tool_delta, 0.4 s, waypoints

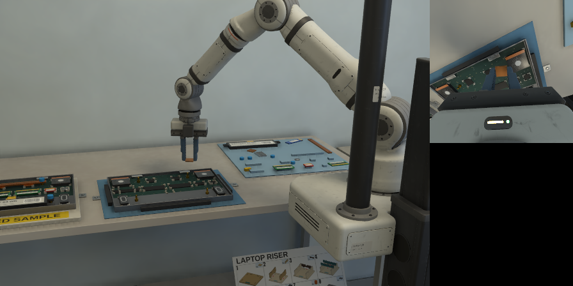R -73 532 1563, 0 100 1, 100 0 -7, 25. Base. Camera 1430, 0 30 95, 100 -1 0

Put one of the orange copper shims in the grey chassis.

R456411504501500469494 B500500500
